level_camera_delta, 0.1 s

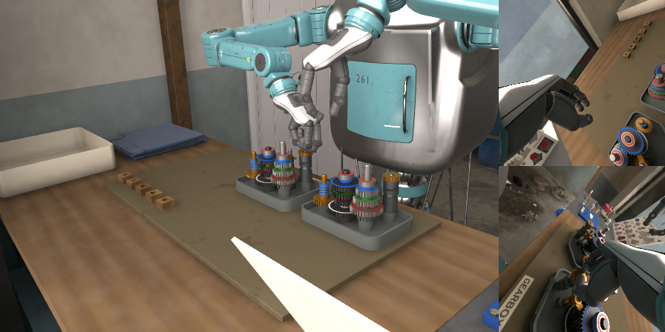R 107 314 926, 0 100 0, 45 0 -89, 0, tips 18 36 105, 19 56 106, 7 44 66. L 120 173 734, 0 100 0, 95 0 32, 16, tips 15 -31 124, 24 -62 125, 6 -62 125. Base. Camera 1227, -2 34 94, 100 6 0

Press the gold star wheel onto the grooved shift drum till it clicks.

R500494500500500501501t500498501i499504502m500500506 L500500501500500500501t500500500i500500500m500500500 B500500500
